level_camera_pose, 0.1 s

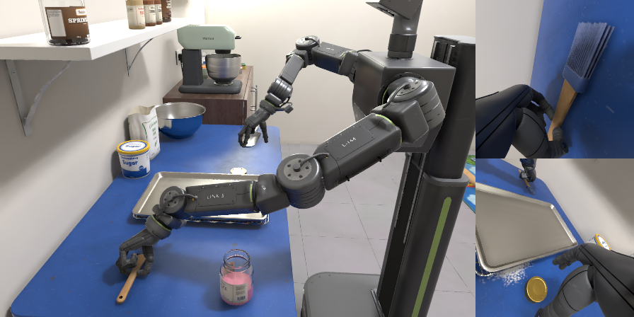R 60 468 1159, -2 100 0, -90 -2 -43, 80, tips 13 -7 104, 20 84 106, 5 86 105, -8 34 55, -18 33 49. L -244 596 633, -5 82 -57, 100 -1 -9, 5, tips 15 -27 90, 15 -52 91, 5 -37 57, -8 -34 51, -17 -33 46. Camera 599, 0 42 91, 100 0 0
R515617540498600500410498457080t500500500i500500500m500500500r500500500l500500500 L439649408495582443600499491005t500500500i500500500m500500500r500500500l500500500

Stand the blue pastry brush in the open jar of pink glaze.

R515617540497600500410498457079t500501500i500502500 L439644408495582443600499491000t500497499i500503499m500500497r500500499l500500498
